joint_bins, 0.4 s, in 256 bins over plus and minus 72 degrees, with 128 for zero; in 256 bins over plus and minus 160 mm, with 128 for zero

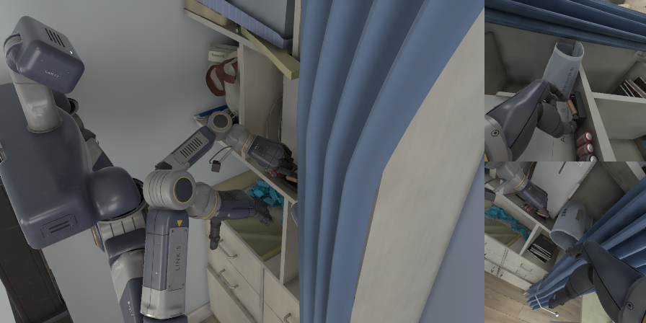R joints 99 76 -28 136 100 -104 30, 288 -314 133, 14 0 -99, 99 0 14, 96, tips 15 -12 123, 21 106 124, 4 106 125, -13 107 122, -28 104 102. L joints -65 66 67 84 -4 -75 -107, 581 -141 40, 67 -21 -71, 1 96 -28, 32, tips 15 -16 124, 15 -81 125, 7 -45 63, -10 -43 56, -22 -42 51. Torso joints 736. Camera -62 -853 778, 45 67 -59, 82 -57 -2

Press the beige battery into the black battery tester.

128 128 128 128 128 128 128 255 128 128 128 128 128 128 128 128 128 128 128 128 128 128 128 128 129 122 125 118 128 131 45 128 128 128 128 128 128 128 128 128 128 128 128 128 128 128 128
